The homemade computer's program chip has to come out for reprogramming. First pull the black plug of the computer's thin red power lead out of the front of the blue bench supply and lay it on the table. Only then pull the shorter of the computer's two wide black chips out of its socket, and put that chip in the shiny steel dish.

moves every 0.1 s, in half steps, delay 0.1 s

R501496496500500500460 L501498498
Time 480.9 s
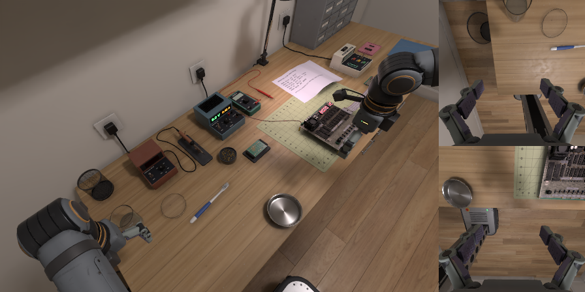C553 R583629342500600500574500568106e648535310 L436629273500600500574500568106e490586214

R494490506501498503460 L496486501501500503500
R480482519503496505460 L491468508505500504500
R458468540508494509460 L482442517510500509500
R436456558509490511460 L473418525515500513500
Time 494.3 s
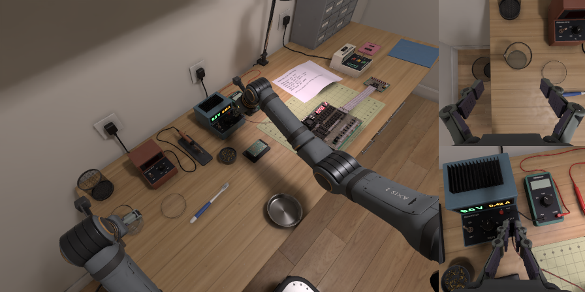C553 R506661414466584542579501561009e567627321 L419645292472591531574500568106e478643227

R503488497503436499500
R503488497504436499500
R503490497502438501500
R501490496502456501500
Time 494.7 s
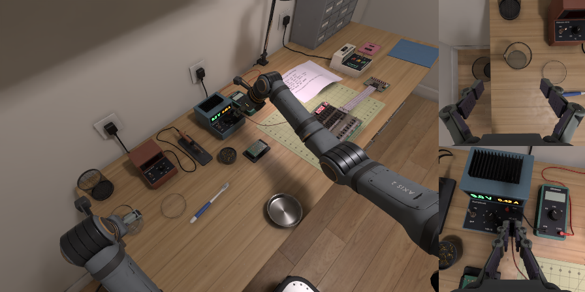C553 R507661414453584527551501586009e569620325 L419645292472591531574500568106e478643227

R501490496502476501500
hold
hold
hold
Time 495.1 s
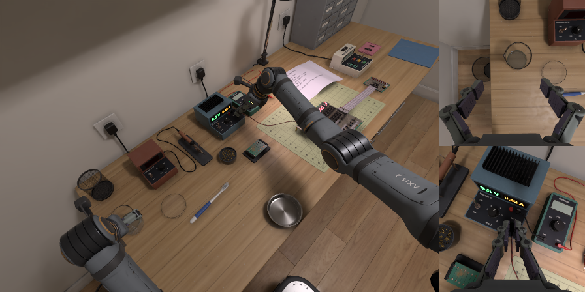C553 R507661414451584522542500591009e569615327 L419645292472591531574500568106e478643227

hold
R500492494502522501500
R499490491502544501500
R499490491502560501500
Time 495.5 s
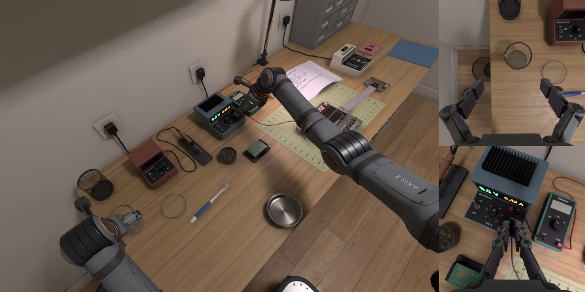C553 R506661414455585529554499584009e569619325 L418645292472591531574500568106e478643227

R499490491501564503500
R499490491501566504500
R498490493501568503500
R498490493501568503500
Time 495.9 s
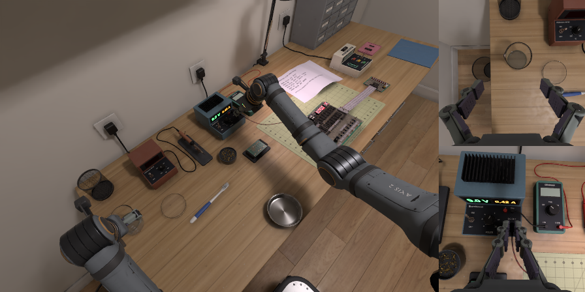C553 R506661414467585542579500562009e567627321 L418645292472591531574500568106e478643227

R499490496501560503500
R501488496503524503500
R503488497503482503500
R505490497501452503500
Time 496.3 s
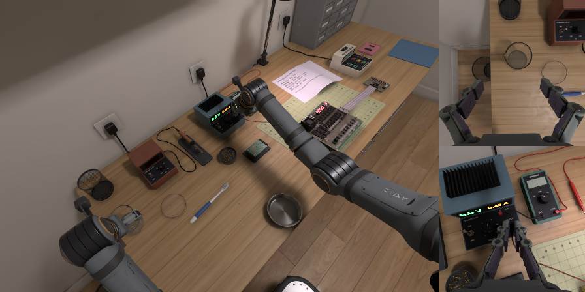C553 R506661413475584548589500546009e564628319 L418645292472591531574500568106e478643227

R505490497502438501500
R505490497502436501500
R503488497503436499500
R503490497502436501500
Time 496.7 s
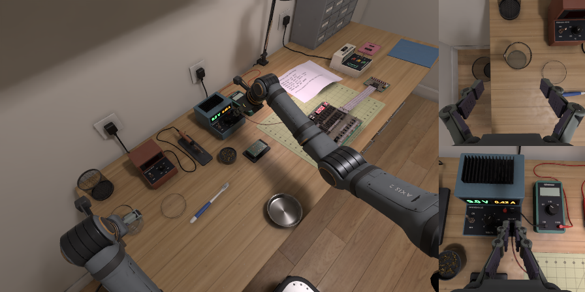C553 R506661414459584535566501575009e569625323 L419645292472591531574500568106e478643227

R503490499503438499500
R503490497502456501500
hold
hold
